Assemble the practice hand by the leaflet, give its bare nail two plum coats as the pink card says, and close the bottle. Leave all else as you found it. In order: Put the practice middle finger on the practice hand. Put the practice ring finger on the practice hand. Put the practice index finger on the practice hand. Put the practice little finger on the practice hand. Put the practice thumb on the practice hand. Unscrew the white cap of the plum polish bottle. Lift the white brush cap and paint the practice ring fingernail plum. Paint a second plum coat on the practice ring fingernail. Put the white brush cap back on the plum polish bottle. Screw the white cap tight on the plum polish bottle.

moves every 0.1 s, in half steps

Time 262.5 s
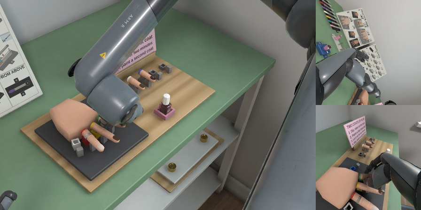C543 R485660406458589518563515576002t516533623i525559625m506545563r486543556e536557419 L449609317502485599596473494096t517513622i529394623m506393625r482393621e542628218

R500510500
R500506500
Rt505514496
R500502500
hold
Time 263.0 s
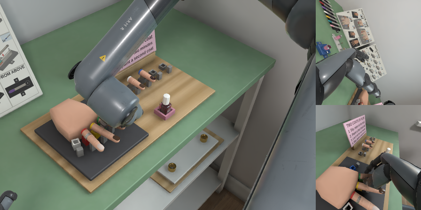C543 R485661405458589518563515576003t517533623i525559625m506545563r486543556e536558419 L449609317502485599596473494096t517513622i529394623m506393625r482393621e542628218

hold
Rt502507498i500493498
Rt499500500i500499500
Rt500499500i500501500
Rt500499500i500501500
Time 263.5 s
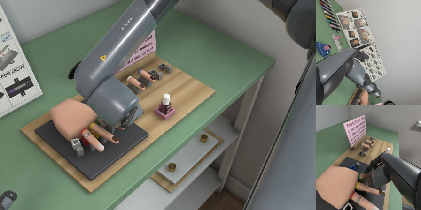C543 R485661406458589518563515576005t516531623i525560625m506545563r486543556e536558419 L449609317502485599596473494096t517513622i529394623m506393625r482393621e542628218

Rt500498500i500502500
Rt500497500i500503500
Rt501494500i501505500m500499504r500498504
Rt500493500m500498507r500497506
Rt500493501m500498507r500498508
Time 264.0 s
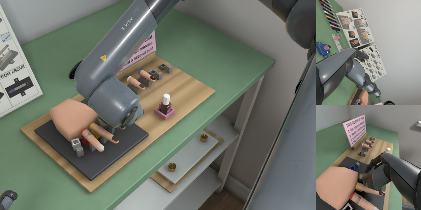C543 R485662406458589518563515576009t517529623i525566625m506543569r487540561e536558419 L449609317502485599596473494096t517513622i529394623m506393625r482393621e542628218

Rt500492501m500500506
Rm500501505r500500504
Rt500492501
R496492497m500500502r500500502
R496478497t500491502
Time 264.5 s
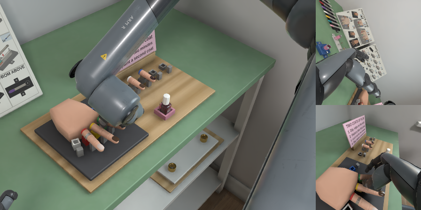C543 R485661406458589518563515576012t518527623i525566625m506544575r487540566e536558419 L449609317502485599596473494096t517513622i529394623m506393625r482393621e542628218

R500464500502500502500
R505454507504502503500
R515458521509508508500t499501500
R524470538516512515500t500505499
R530482552522516516500
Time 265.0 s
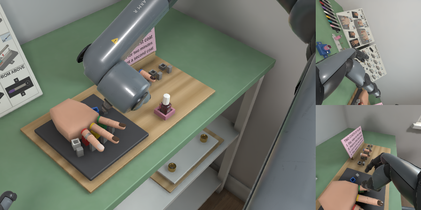C543 R489650412453583528567513573015t517523624i525566625m506544575r487540567e542551421 L449609317502485599596473494096t517513622i529394623m506393625r482393621e542628218

R531490558524520516500t500504499
R532500566520522511500e513500506
R531512580514524502500
R529522584505526495500
R523530579500524488500
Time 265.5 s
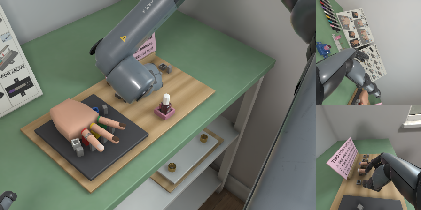C543 R498653433459577548581507558013t517526623i525566625m506544575r487540567e546553423 L449609317502485599596473494096t517513622i529394623m506393625r482393621e542628218

R517528566496520487500
R509520544496514489500
R504512523497508493500
hold
hold
